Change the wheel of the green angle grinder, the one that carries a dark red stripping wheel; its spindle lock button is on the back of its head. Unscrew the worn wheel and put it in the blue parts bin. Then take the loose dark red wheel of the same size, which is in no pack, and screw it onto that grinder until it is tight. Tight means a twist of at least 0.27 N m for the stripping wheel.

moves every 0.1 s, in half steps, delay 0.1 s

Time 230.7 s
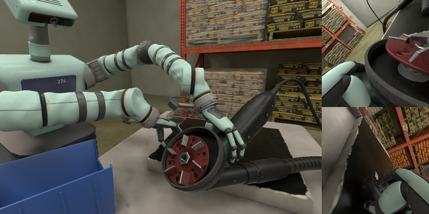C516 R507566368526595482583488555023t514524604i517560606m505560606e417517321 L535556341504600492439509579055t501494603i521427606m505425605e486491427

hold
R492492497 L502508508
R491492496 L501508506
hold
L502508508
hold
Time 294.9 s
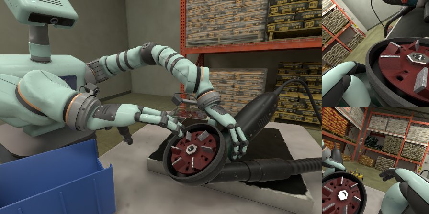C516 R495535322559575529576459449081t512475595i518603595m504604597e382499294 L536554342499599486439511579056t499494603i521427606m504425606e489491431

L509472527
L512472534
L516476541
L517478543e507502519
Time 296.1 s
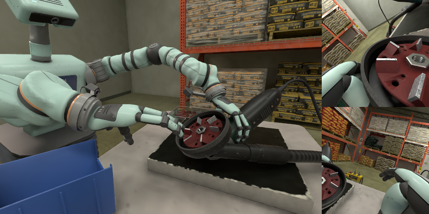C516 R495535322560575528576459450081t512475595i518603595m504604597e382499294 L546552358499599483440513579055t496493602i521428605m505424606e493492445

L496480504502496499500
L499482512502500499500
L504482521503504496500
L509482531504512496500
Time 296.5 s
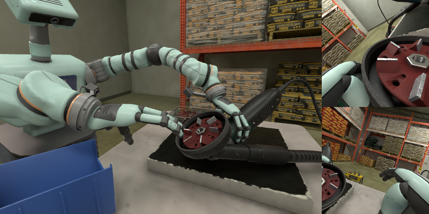C516 R495535322560575528576459450081t512475595i518603595m504604597e382499294 L546553358498599484440512579054t496493602i521428605m505424606e494493445

L512484538504518496500
L516484546504520496500
L517482547506524495500
L516480550506526495500
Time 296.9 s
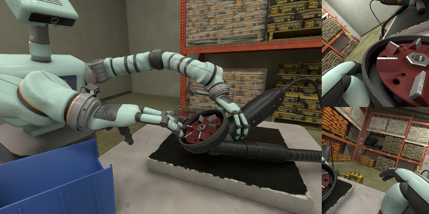C516 R495535322560575528576459450081t512475595i518603595m504604597e382499294 L550554366499599487453511588055t497493602i521428605m505424606e496498451

L515480548506526495500
L517480547506526495500
L516480546506526495500
L512478541506524495500e498536470
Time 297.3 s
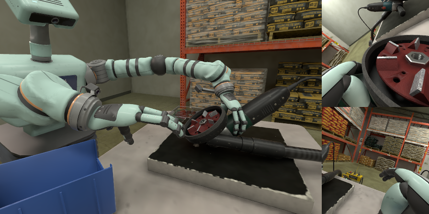C516 R495535322560575528576459450081t512475595i518603595m504604597e382499294 L555554376499600491474508596055t499494602i521428605m505424606e496504453

L506478535504520496500e497532468
L503480528504512496500e495516467
L498476519503508496500e495506467
L492476511501504497500e495500471
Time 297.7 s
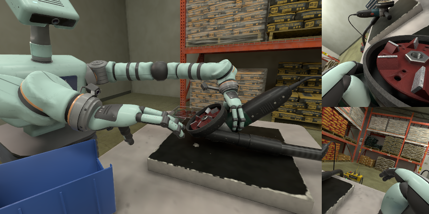C516 R495535322560575528576459450081t512475595i518603595m504604597e382500294 L559554383500600495490505599056t500494603i521427605m505424606e496510450

Le498498479
Lt514453486e496496482
Le497498481
L490478503e498496483
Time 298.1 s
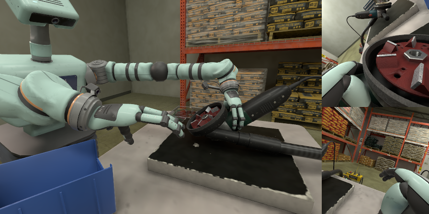C516 R495535322560575528576459450081t512475595i518603595m504604597e382500294 L559554385500600495492505600056t502494603i521427605m504425606e496511448

Le498496483
Le496496484
Le496496484
Le496496484
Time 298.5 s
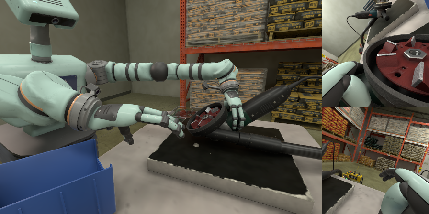C516 R495535322560575528576459450081t512475595i518603595m504604597e382499294 L559554384501600495492505600056t503494603i521427605m504425606e496511448

hold
hold
hold
L488478504501500497500
L490480503501502497500
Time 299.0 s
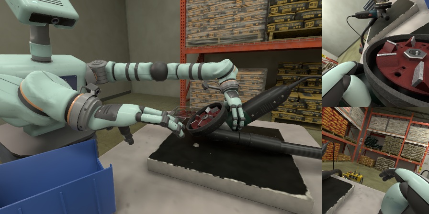C516 R495535322560575528576459450081t512475595i518603595m504604597e382500294 L559554385501600495492505600056t503495603i521427605m504425606e496511448

L490482503501506497500
L486486503499508498500
L484490504500506500500
L486492503
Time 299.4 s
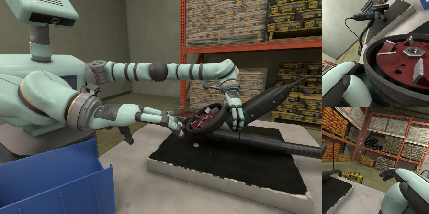C516 R495535322560575528576459450081t512475595i518603595m504604597e382500294 L559555385501600495497505600057t506495604i520427605m504426606e495511445

L487494502
L487498502
L487500502
L489500501504500498500
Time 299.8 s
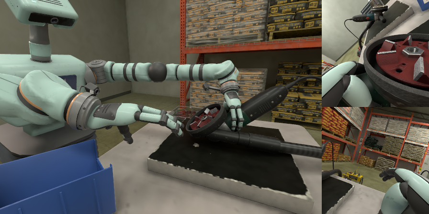C516 R495534323560575528576458450081t512475595i518603595m504604597e382500294 L559555385501600494498506600056t506495604i520427605m503426605e495512442

hold
hold
hold
hold
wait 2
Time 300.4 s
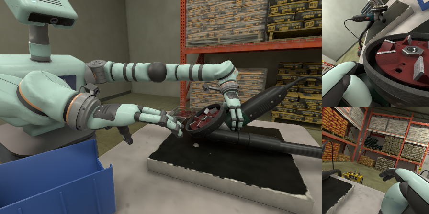C516 R495535322560575528576459450081t512475595i518603595m504604597e382500294 L559555385501600494498506600056t507496604i520427605m504426605e495512443

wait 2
L490516503t505467494i498519498m500510498
L491516504t501492500i499505500m500502500
L494514505504496500500t500501500i500499500m500499500
L496512506504490500500t501502500m500499500
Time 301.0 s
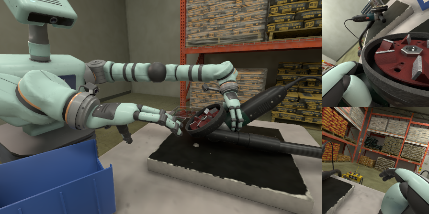C516 R494534322560575528576458450081t512475595i518603595m504604597e382500294 L559556385501600494498506600057t506495604i519426605m503425605e495512443

Lt501502500i500499500m500498500
Lt501502500i500498500m500497500
R496494502 L495498507500498500500t502506499i500493500m500493500
L495488507499498498500t504510500i499487499m500486500
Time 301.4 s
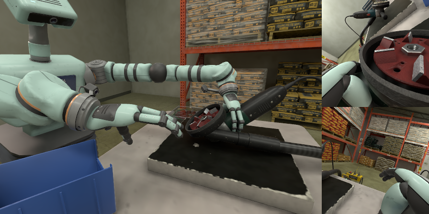C516 R495535322560575528576458450081t512475595i518603595m504604597e382500294 L559557385502600495494505600062t507498604i519424605m503424605e496513447

L496474509497500495500t504511499i498486498m500482499
L496458509496500491500t504507500i498488497m500485499
L496440509492500488500t503502500m500495500
R498496501 L493424508489500483500i500499500m500503500
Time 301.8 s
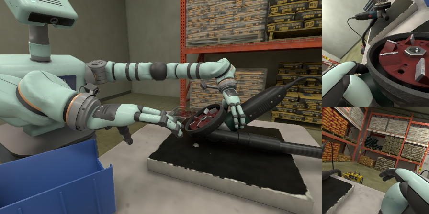C516 R495535322560575528576459450081t512475595i518603595m504604597e382500294 L560553386505600494493507600081t510509603i518412604m503409605e497511453

L489420510488500479500i500503502m500505501
L487420513488500479500i500505502m500505500
L476426519490494485500m500504500
L461434526494488487500t500499500m500503500
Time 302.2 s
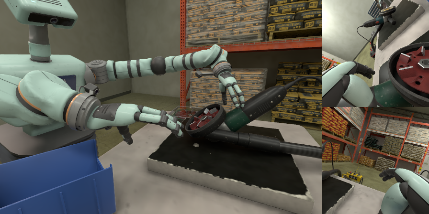C516 R495535322560575528576458450081t512475595i518603595m504604597e382500294 L559535388521597485495517598081t513510603i518411604m503409605e497505466

R496496502 L448446535496484493500
L441454538499482498500
L439458539498480501500
L441460538498480501500
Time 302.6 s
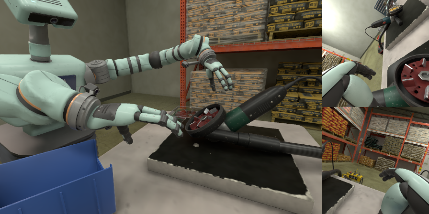C516 R495534322560575528576458450081t512475595i518603595m504604597e382500294 L549523395529595485485520597081t513508603i517412605m503412605e493497483

L447464533500482500500
L455468527500486500500
L466474521500488500500
L477482516500492500500
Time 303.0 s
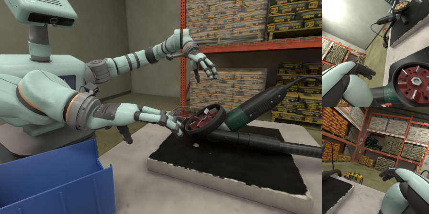C516 R495534322560575528576458450081t512475595i518603595m504604597e382500294 L538516402532594488472522593081t513508603i517412605m503412605e487492494

L487490509500496500500
hold
hold
hold
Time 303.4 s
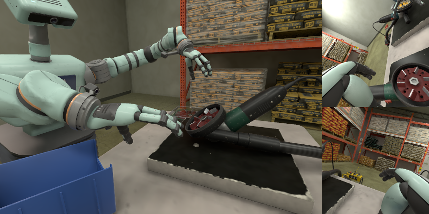C516 R495535322560575528576458450081t512475595i518603595m504604597e382500294 L535514404532594489468522592081t513508603i517412605m503412605e485490497

hold
L497494499
L498494496
hold
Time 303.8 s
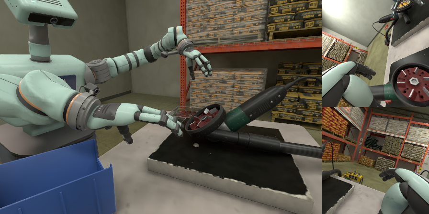C516 R495534322560575528576458450081t512475595i518603595m504604597e382500294 L535514404532594489468522592081t513508603i517412605m503412605e485490497

hold
L497496499
hold
hold
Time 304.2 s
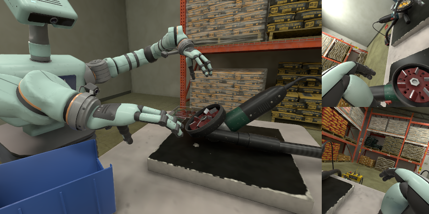C516 R495534322560575528576458450081t512475595i518603595m504604597e382500294 L535514404532594489468522592081t513508603i517412605m503412605e485490496

hold
hold
hold
hold
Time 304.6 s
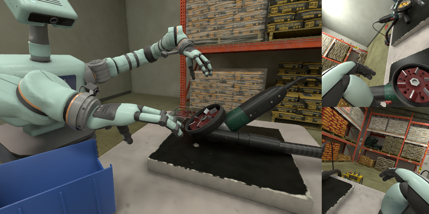C516 R495534322560575528576458450081t512475595i518603595m504604597e382500294 L535514404532594489468522592081t513508603i517412605m503412605e485490496

done
